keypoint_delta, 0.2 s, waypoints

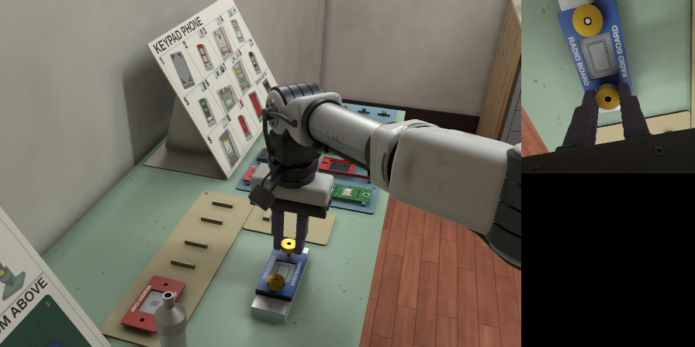R 46 508 618, 0 100 0, -95 0 31, 23. Base. Camera 563, 0 53 85, 100 -1 0

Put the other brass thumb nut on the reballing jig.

R500508500489500504511500496 B500500500
